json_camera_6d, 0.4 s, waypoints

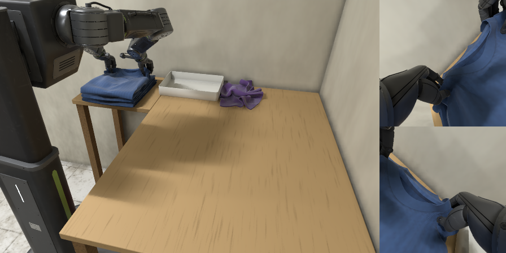R -240 -277 1448, 1 81 58, 21 -57 80, 2, tips 13 37 102, 17 52 106, 2 51 106, -10 46 101, -23 45 92. L -422 -299 1481, 1 81 58, -35 55 -76, 4, tips 16 -35 103, 18 -54 106, 2 -50 105, -11 -47 103, -24 -45 91. Base. Camera 612, 0 -84 -54
{"right": {"position": [-0.240, -0.277, 1.448], "rotation": [-0.977, -0.118, 0.175, 0.211, -0.569, 0.795], "gripper": 0.002, "thumb": [0.013, 0.037, 0.102], "index": [0.017, 0.052, 0.106], "middle": [0.002, 0.051, 0.106], "ring": [-0.010, 0.046, 0.101], "little": [-0.023, 0.045, 0.092]}, "left": {"position": [-0.422, -0.299, 1.481], "rotation": [0.935, 0.195, -0.295, -0.353, 0.550, -0.757], "gripper": 0.004, "thumb": [0.016, -0.035, 0.103], "index": [0.018, -0.054, 0.106], "middle": [0.002, -0.050, 0.105], "ring": [-0.011, -0.047, 0.103], "little": [-0.024, -0.045, 0.091]}, "base": [0.000, 0.000, 0.000]}

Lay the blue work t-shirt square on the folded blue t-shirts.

{"right": {"position": [-0.240, -0.268, 1.455], "rotation": [-0.978, -0.122, 0.171, 0.209, -0.598, 0.774], "gripper": 0.000, "thumb": [0.019, 0.069, 0.079], "index": [0.017, 0.027, 0.094], "middle": [0.004, 0.038, 0.099], "ring": [-0.010, 0.044, 0.100], "little": [-0.023, 0.045, 0.092]}, "left": {"position": [-0.422, -0.289, 1.489], "rotation": [0.938, 0.191, -0.289, -0.345, 0.581, -0.737], "gripper": 0.000, "thumb": [0.019, -0.071, 0.079], "index": [0.016, -0.026, 0.093], "middle": [0.004, -0.037, 0.099], "ring": [-0.010, -0.043, 0.102], "little": [-0.024, -0.045, 0.091]}, "base": [0.000, 0.000, 0.001]}
